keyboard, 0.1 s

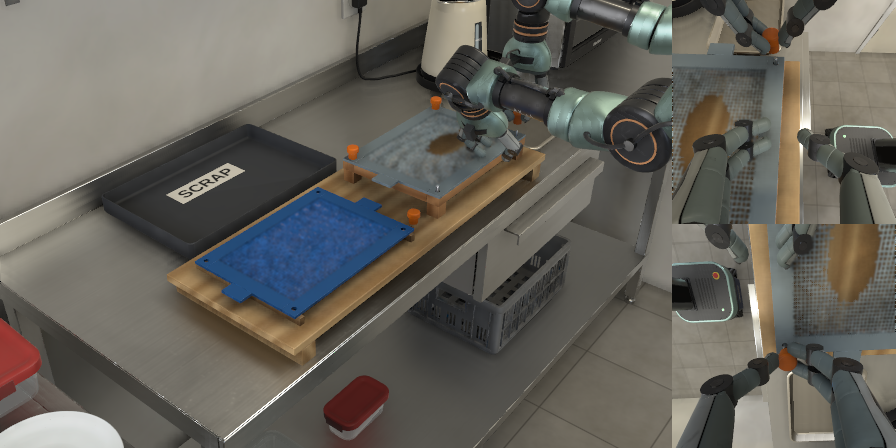R 336 679 1394, 0 100 0, -77 0 64, 8, tips 0 -12 143, 12 12 146, -12 14 146. L 276 704 1296, 35 81 47, 77 4 -64, 28, tips 0 23 145, 12 -22 146, -12 -21 146. Base. Camera 1715, 0 55 83, 100 1 0

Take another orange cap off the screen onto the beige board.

R> d6 w10 x8 thumb 0 -3 3 index 0 1 2 middle 0 2 1 L> a2 r12 w1 z12
